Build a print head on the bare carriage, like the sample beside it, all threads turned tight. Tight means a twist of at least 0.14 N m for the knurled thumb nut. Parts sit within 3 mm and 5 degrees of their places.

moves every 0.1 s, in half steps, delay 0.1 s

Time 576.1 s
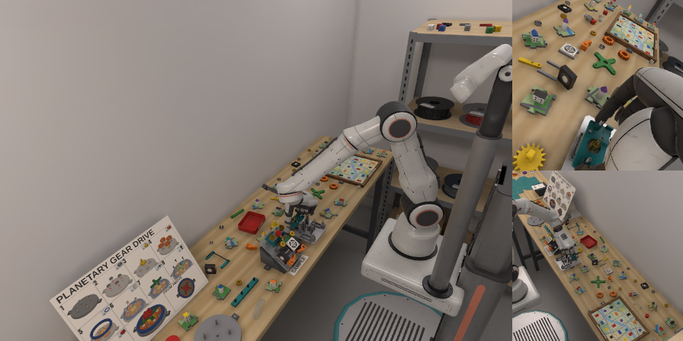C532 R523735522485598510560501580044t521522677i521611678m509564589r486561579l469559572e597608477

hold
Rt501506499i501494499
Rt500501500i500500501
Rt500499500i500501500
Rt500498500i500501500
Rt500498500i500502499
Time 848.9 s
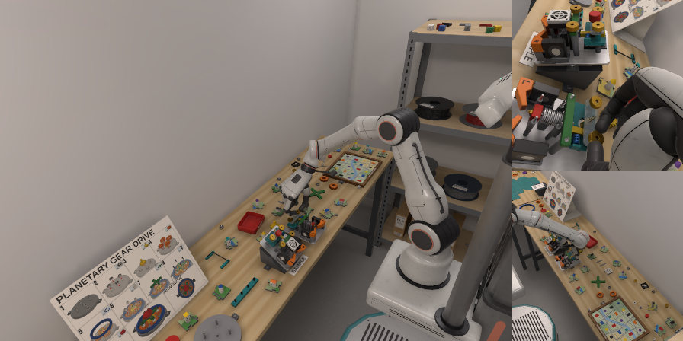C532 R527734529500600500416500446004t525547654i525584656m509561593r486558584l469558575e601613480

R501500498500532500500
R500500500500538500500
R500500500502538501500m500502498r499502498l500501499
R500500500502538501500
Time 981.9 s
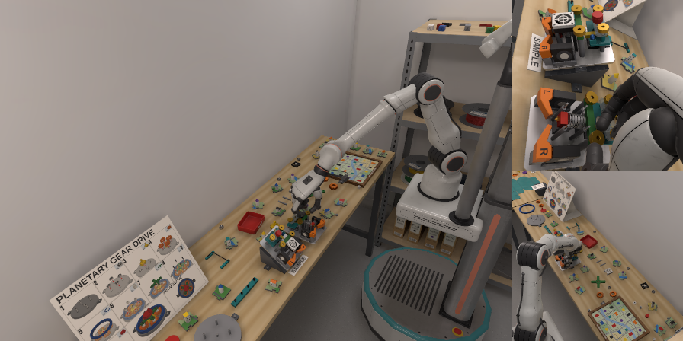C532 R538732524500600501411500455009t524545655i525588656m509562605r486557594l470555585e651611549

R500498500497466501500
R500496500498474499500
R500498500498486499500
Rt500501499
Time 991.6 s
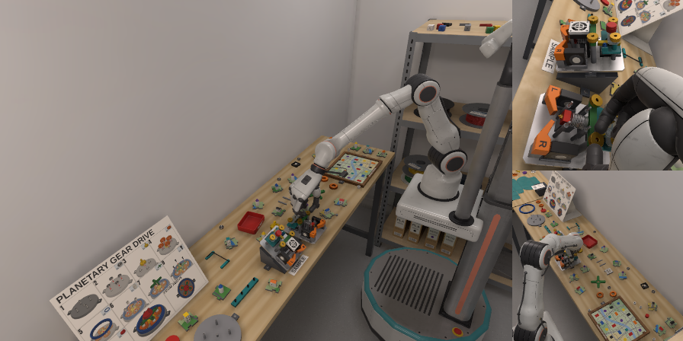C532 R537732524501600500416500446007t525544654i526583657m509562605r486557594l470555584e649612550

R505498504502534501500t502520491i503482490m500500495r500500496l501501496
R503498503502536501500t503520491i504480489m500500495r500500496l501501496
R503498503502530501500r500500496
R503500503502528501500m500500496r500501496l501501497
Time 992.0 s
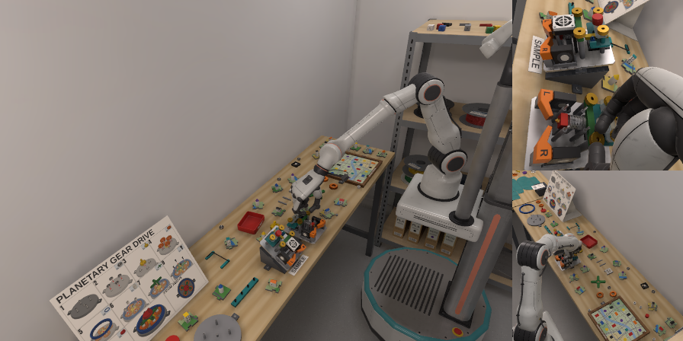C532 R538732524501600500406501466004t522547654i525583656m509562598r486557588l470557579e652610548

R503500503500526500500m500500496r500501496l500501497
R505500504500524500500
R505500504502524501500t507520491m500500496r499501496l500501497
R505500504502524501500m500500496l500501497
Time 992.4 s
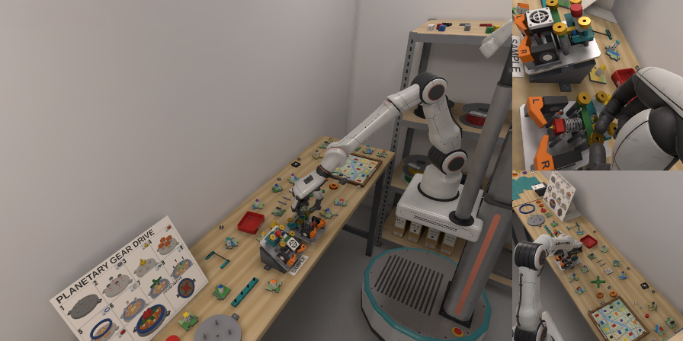C532 R538732524500600499401500484004t521547654i526583656m509562594r486558584l470558576e654609547

R505500504502526501500
R506500502500528500500m500502498r500502498l500501498
R506502502500528500500
R506502502503532499500
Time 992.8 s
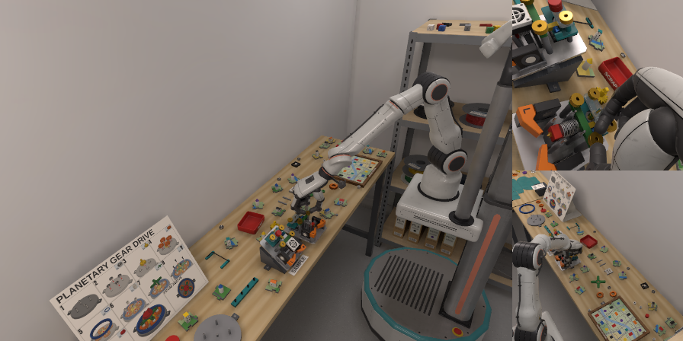C532 R538732524500600499400500504004t520547654i526582656m509563590r486560580l469559572e655609545

R506502502503540499500
R506500502502544501500t509520490i503482490m500500499r499501499
R504500500502546501500
R505500498502544501500
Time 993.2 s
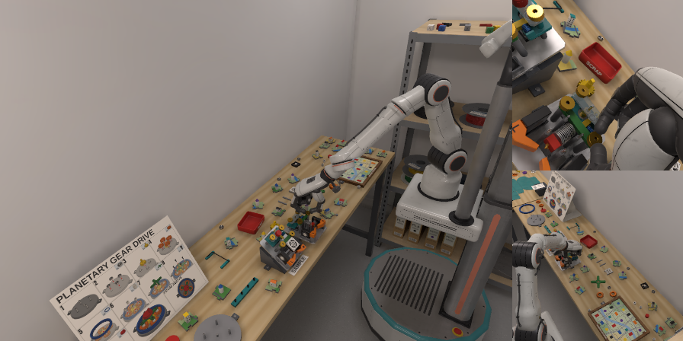C532 R538732525500600499405500532005t520547655i526581656m509564589r486561579l469560572e654610542

R503500497503544499500
R502500494503544499500t510521489i503483491
R502502494503542499500
R502502494502526501500
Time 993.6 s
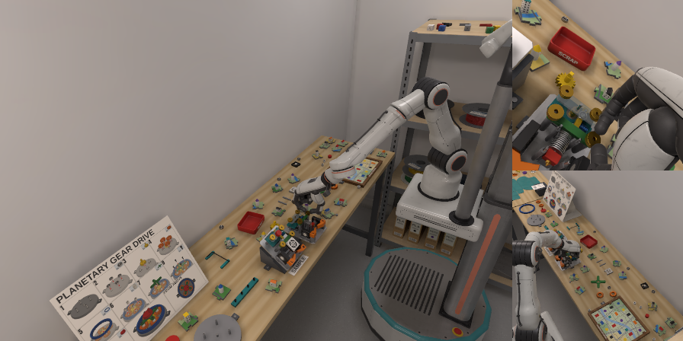C532 R539732525500600499421500561004t518547655i526581655m509564589r485561579l469560572e650613537

hold
R501502496500504500500t513521489i503484492
hold
R502498501500500500500
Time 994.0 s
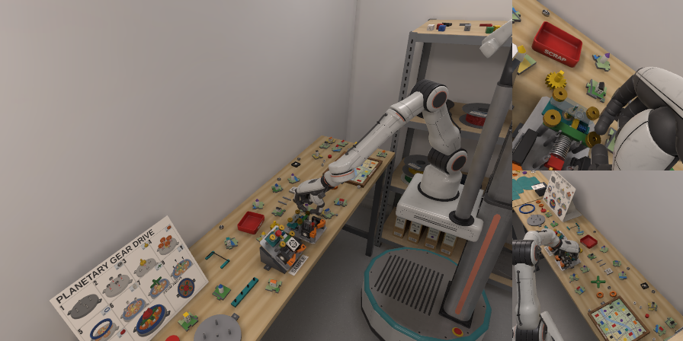C532 R539732525499600500426500567004t518547655i526581655m509564589r485561579l469560572e650613537

hold
Rt513522488i503485492
hold
Rt511520490i503487493
Rt505509496i501494497
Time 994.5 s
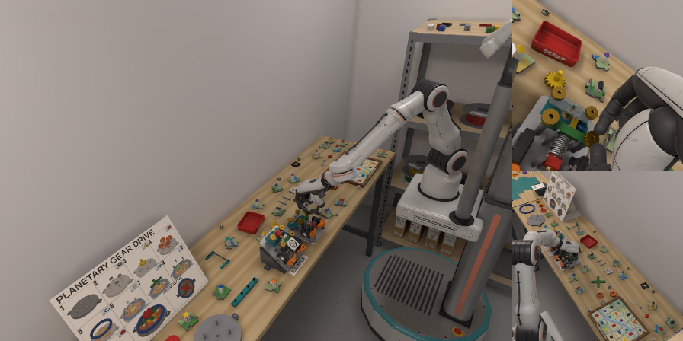C532 R539732525499600500425500567004t520547655i526580655m509564589r485561579l469560572e650613537

Rt499500500i499500500
Rt499499500i499501500
Rt500498500i500502500
Rt501497500i500503500r501500500l499500500
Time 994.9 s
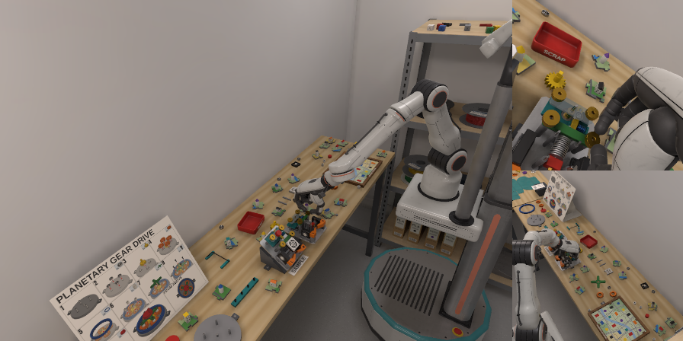C532 R539732525499600500426500567006t519545655i526582655m509564589r485561579l469560572e650613537

Rt501495500i499504500
Rt503494501i499508501m500498507r501498506l500498505
Rt504498500m500499508r500498505l502496507
Rt504501500m500499508r500497510l502496506
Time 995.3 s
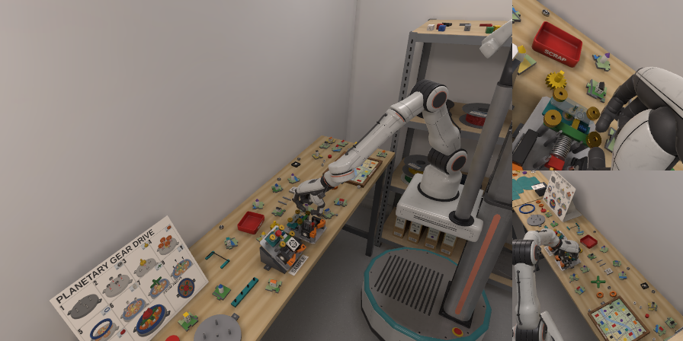C532 R539732525499600500426500567015t522540656i525589656m509562594r486559584l468557576e650613537

Rt502503499m500500509l501499506
R501494498m500500508r499500505
R501488496m500500506r499500503l500501504
R501476496501502498500t501500500r500500503
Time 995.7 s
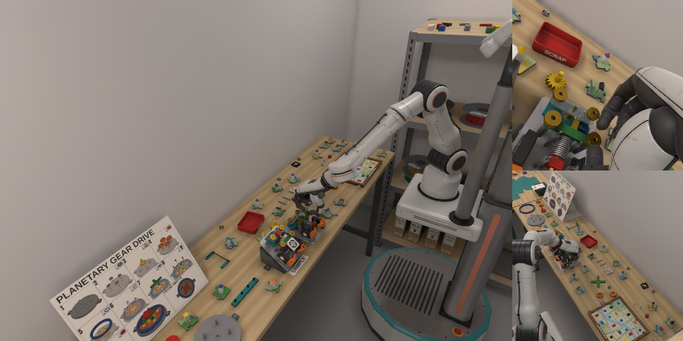C532 R539731524499600500426500567012t524543655i525590656m509562604r486558591l469556582e650613537

R501466498l501500502
R500472500500500500500l501499501
R502488501r500500501l501499501
hold
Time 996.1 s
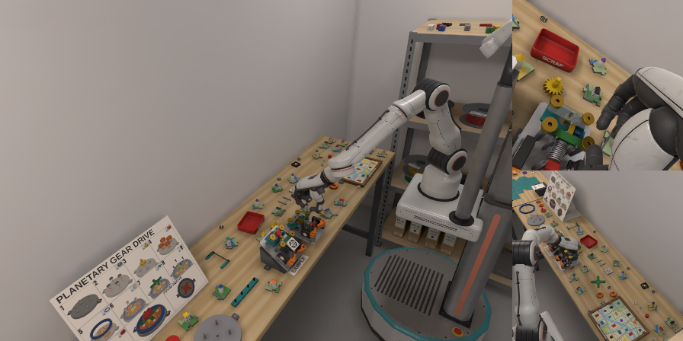C532 R539726524500600500426500568012t525543655i525590656m509562605r486557594l470555584e652612537

hold
hold
R515492529t500499500i500501500
R528488557t500498500i500502500
R542488588i499502500
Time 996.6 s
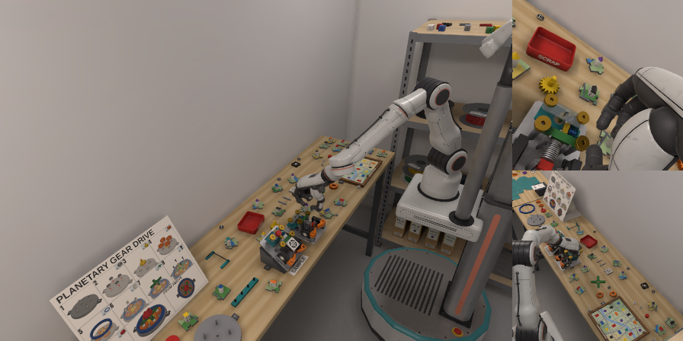C532 R541725530500600500426500567014t524542655i525591656m509562605r486557594l470555585e655610540

R549494608
R552498618500502500500
R551500615500506500500
R551502615500514500500
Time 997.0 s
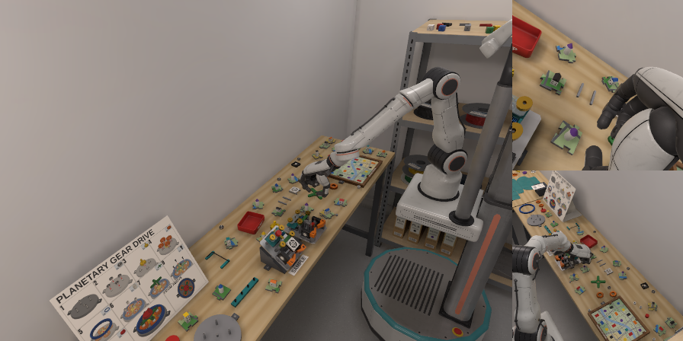C532 R552725554500600499427500569015t524541655i524593656m509562605r486557594l470555585e666605549

R552506618503520499500
R548508616503526499500
R548510616503530499500
R548512618503532499500
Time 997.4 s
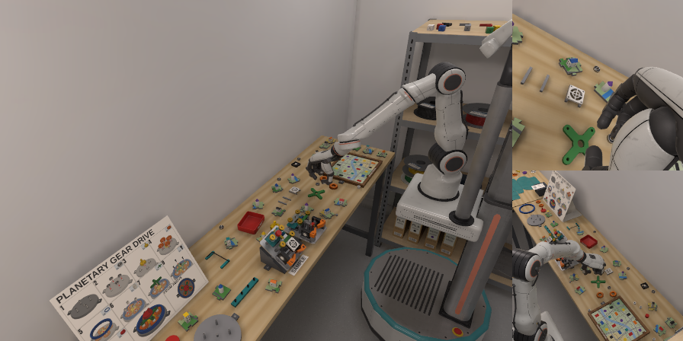C532 R562727580500600498441501581015t524541655i524593656m509562605r486557594l470555585e671603553

R546512617503532499500
R546512617504534500500
R548514618504536500500
R548514618504536500500
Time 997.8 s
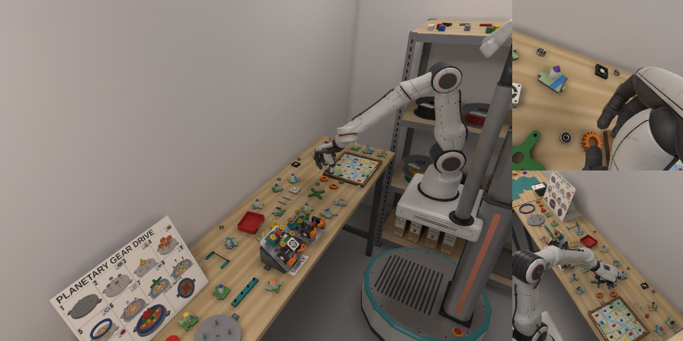C532 R572730606500600498463501593015t524541655i524593656m509562605r486557594l470555585e670604558

R546514617503536499500
R545514619503538499500
R545514619504538500500
R544512617504538500500
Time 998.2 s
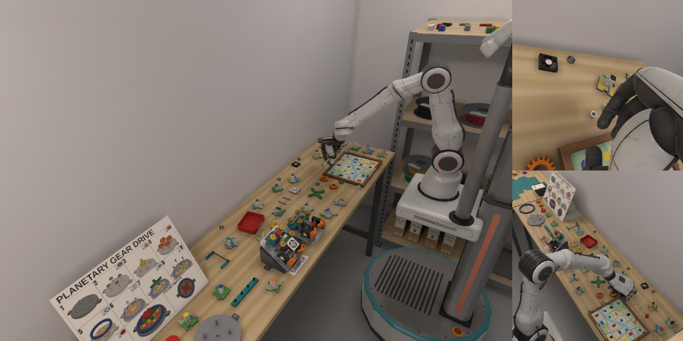C532 R582733632499600498490502599015t524541655i524593656m509562605r486557594l470555585e665606565

R546514617504540500500
R545514615504540500500
R541514607503538497500
R534514592503532497500
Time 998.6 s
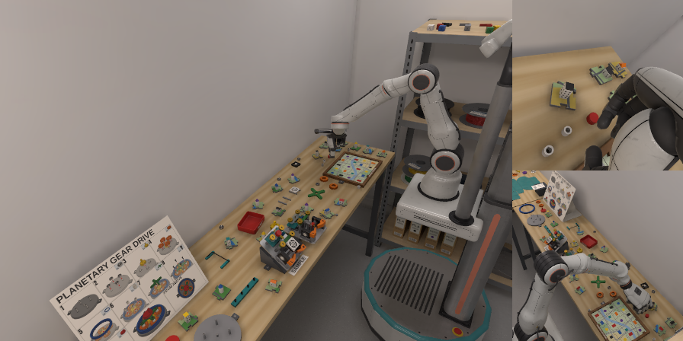C532 R592737657499600498519502598015t524541655i524593656m509562605r486557594l470555585e658611576

R526512567504524500500
R515506535504514500500
R504500512
R500498500503502499500
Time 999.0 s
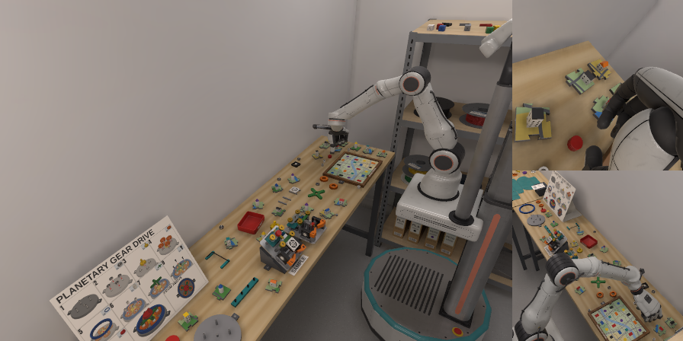C532 R595738667500600499530501595015t524541655i524593656m509562605r486557594l470555585e656614581

hold
R498500499
R493514502
R488528504
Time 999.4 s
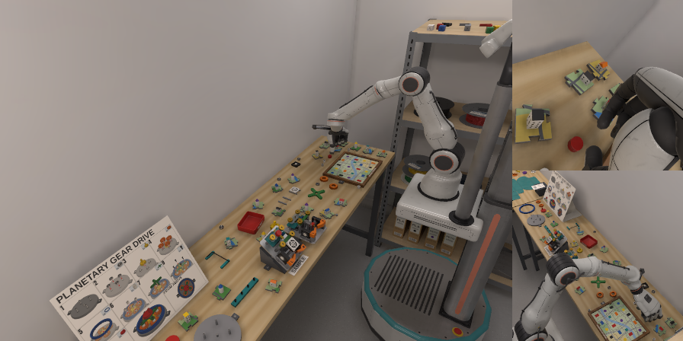C532 R594740667500600500531500595015t524541655i524593656m509562605r486557594l470555585e654615582

R489536502
R492538499
R497534497
R501522498
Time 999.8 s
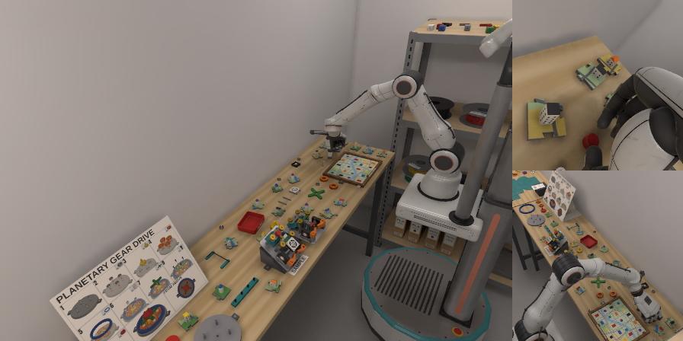C532 R592748667500600500531500595015t524541655i524593656m509562605r486557594l470555585e650619585

R503510499
R502502501
hold
hold
Rt500504500i500497500
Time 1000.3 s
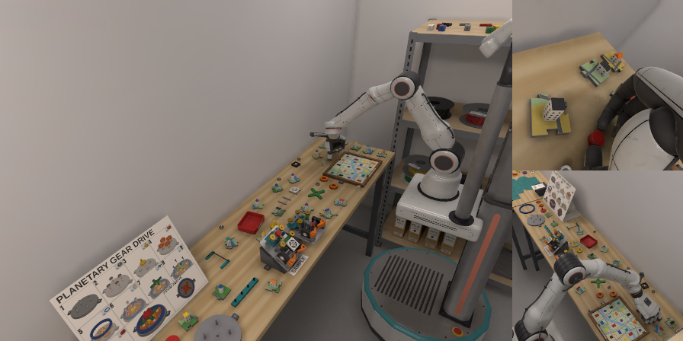C532 R592750667500600500531500595015t524541655i524593656m509562605r486557594l470555585e649619585

Rt500506500i501495500
hold
Ri501495500
Ri500495500
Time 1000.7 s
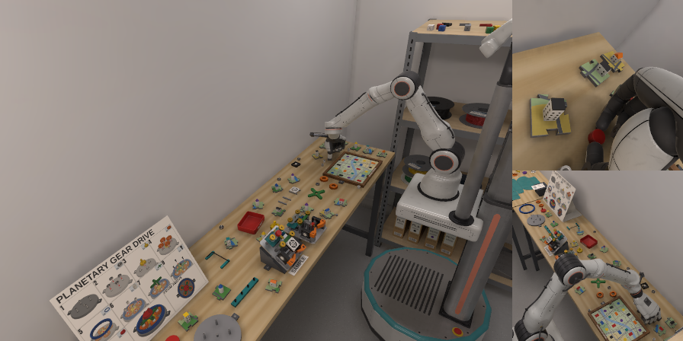C532 R592750667500600500531500595008t524546655i525588657m509562605r486557594l470555585e649619585

Rt500497500i499500500
Rt500500499i500499499m500500499r500500499l500500499
Rt501503498i501497498m500500496r500500496l501501497
Rt500507498i501493498m500500495l501501496
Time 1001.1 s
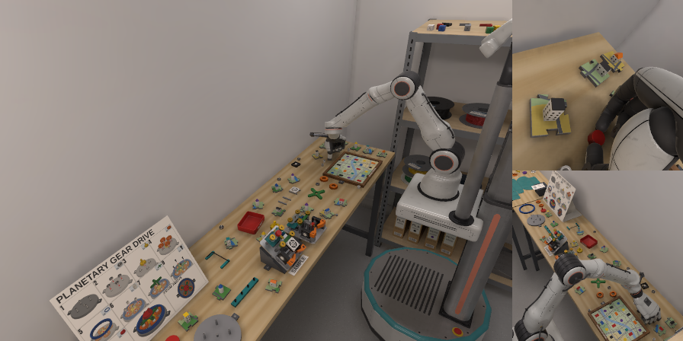C532 R592750667500600500531500595008t525545654i525586656m509562603r486557592l470556583e649619585

Ri501494498m500500495r500500496l501501496
Rm500500496r500500496l501501496
R501492498t501505498i501494498m500500496r500500496
R501484498m500500496r500501496l500501497
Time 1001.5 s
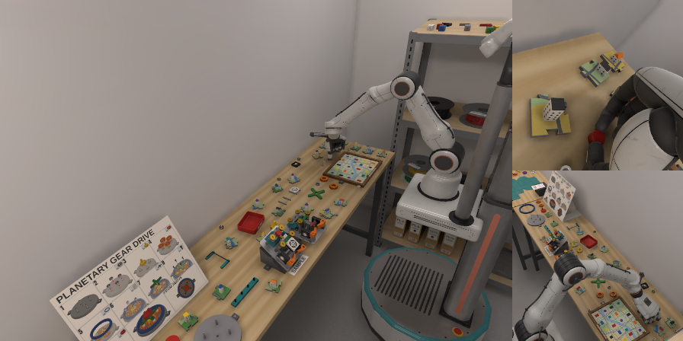C532 R592749667500600500531500595006t524547654i525585656m509562597r486557587l470557578e649619585

R503476499m500500496r500501496l500500497
R502472501t501506498m500500496r499501496l500501497
R502472501m500500496r499501496l500501497
R501476498
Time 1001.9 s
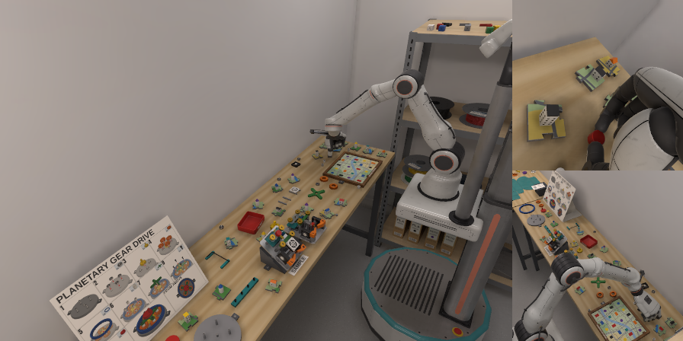C532 R592744667500600500531500595005t524547654i525584656m509562592r486558582l470558574e652617584

R501484498m500501497r500502498l500501498
hold
hold
Rm500501499r499502498
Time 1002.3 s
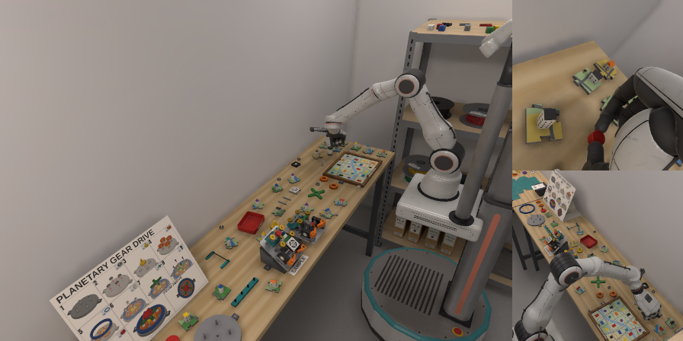C532 R592742667500600500531500595006t524547654i525584656m509563589r486560580l469559573e652616583

hold
R496492488500494500500
R485480465500484500500
R473470434500476500500
R460464408500468500500
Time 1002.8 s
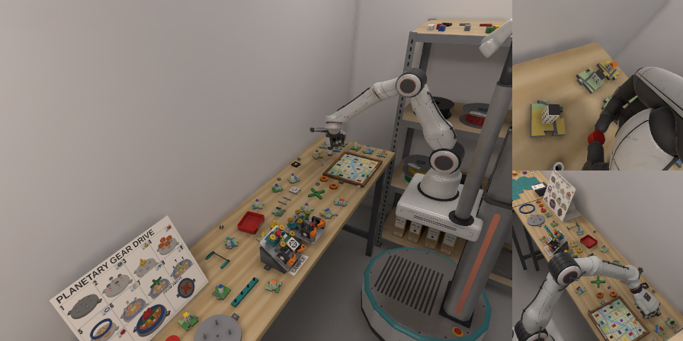C532 R589739662500600500523500597006t524547654i525584656m509564589r485561579l469559572e655613578

R453468393500464500500
R450470387500464500500
R450474389498464499500
R448476389497464501500
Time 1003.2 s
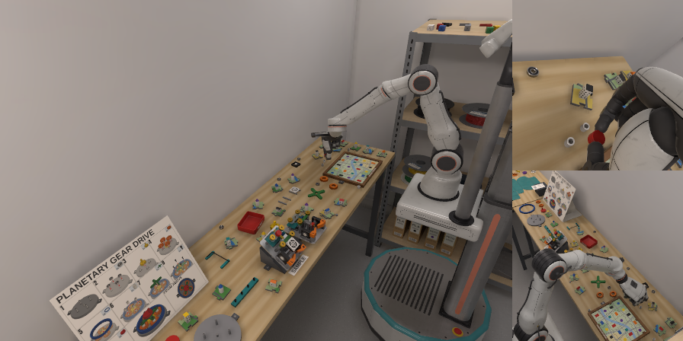C532 R579733639501600502496498600006t524547654i525584657m509564589r485561579l469559572e661608567

R448478389497464501500
R448480389496464500500
R446482388496464500500
R445484390497464501500
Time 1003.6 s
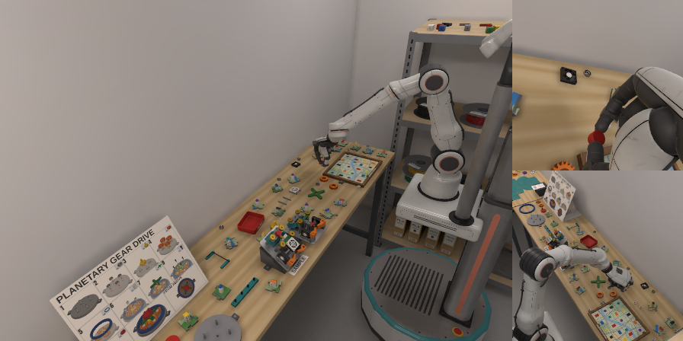C532 R567728614500600502470499595006t524547654i525584657m509564589r485561579l469559572e664606559

R444484387497464501500
R446486388496466500500
R445488390496466500500
R445488390497468501500
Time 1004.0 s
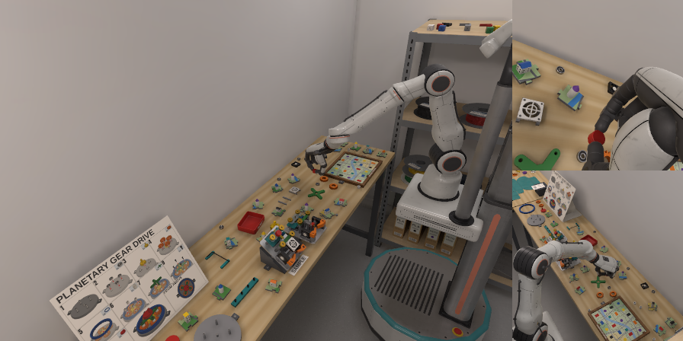C532 R555725589501600502445499584006t524547654i525584657m509564589r485561579l469559572e663606554

R446488388497470501500
R447488386497472501500
R448490387496474500500
R448492387496478500500
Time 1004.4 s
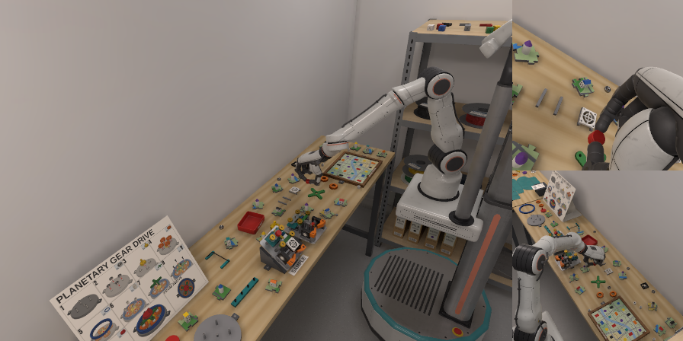C532 R543723564500600502428499570006t524547654i525584657m509564589r485561579l469559572e658607549

R449494385497482501500
R451496386497488501500
R453500386497494501500
R456508394
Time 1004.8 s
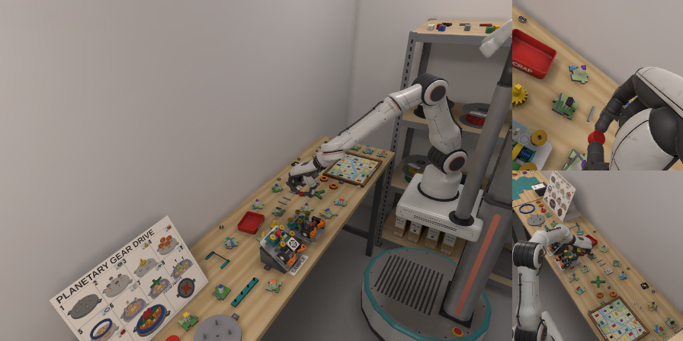C532 R532722539501600502421500561006t524547654i525584657m509564589r485561579l469559572e649612542

R466520413
R480532445
R491528473
R497512490t502505498
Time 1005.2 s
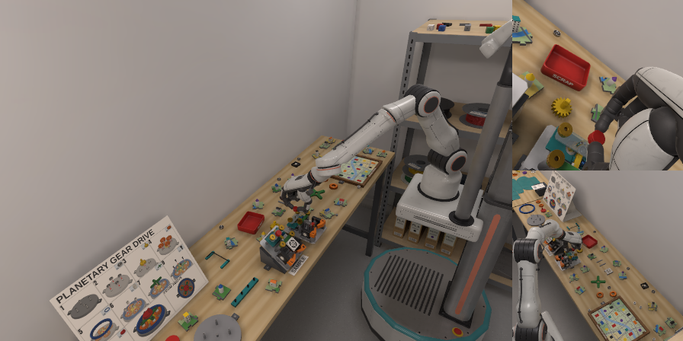C532 R525728522501600502421500561006t524547654i525584657m509564589r485561579l469559572e642618535

hold
hold
R503498503499500502500
hold
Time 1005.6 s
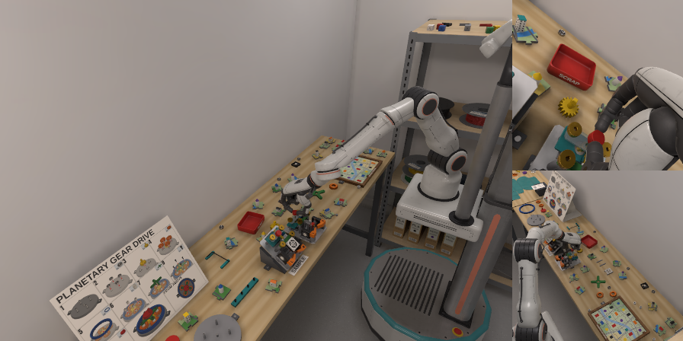C532 R525728521500600501420500561006t525546654i525584657m509564589r485561579l469559572e642618535

R502498501
R502502501
R504508501
R504508501
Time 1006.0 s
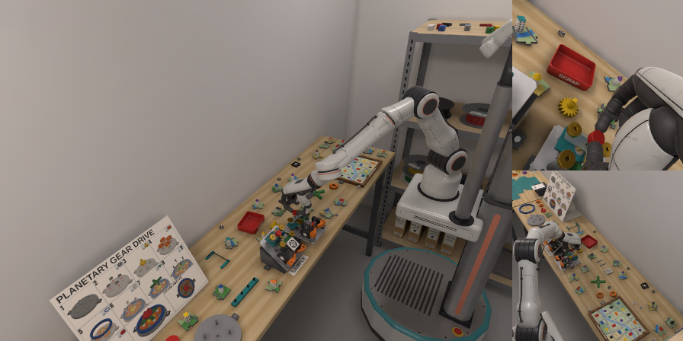C532 R525729521500600501420499561006t525546654i525584657m509564589r485561579l469559572e642618535

hold
hold
R502498501
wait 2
R502500501
hold
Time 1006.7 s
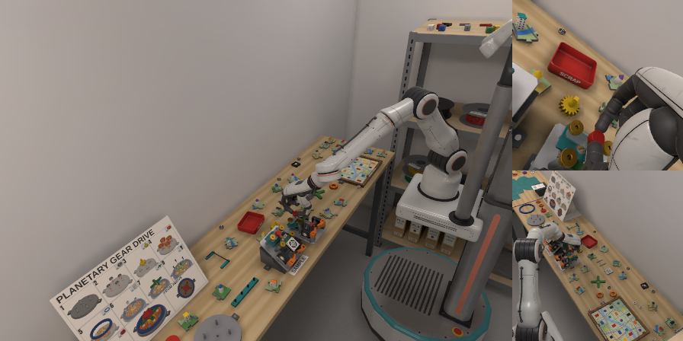C532 R525730521500600501420499561006t525546654i525584657m509564589r485561579l469559572e641618535

R504502501
R504504501
R502506501
R502506501
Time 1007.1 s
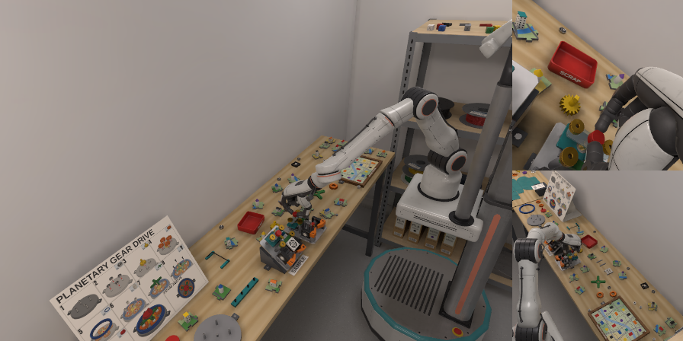C532 R525731522500600501421499561006t525546654i525584657m509564589r485561579l469559572e641619535

R502506501
R502506501
R502506501
hold
